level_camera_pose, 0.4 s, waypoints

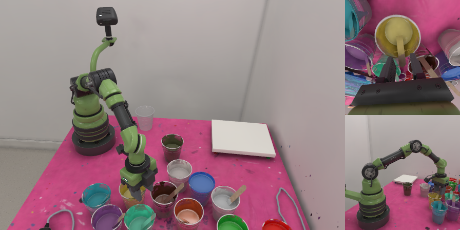R -79 611 473, 6 100 -4, 65 0 76, 36. Camera 728, 1 58 81, 100 -2 0
R480653368506600496565500576036

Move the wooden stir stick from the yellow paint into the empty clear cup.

R480654368506600496565500576036
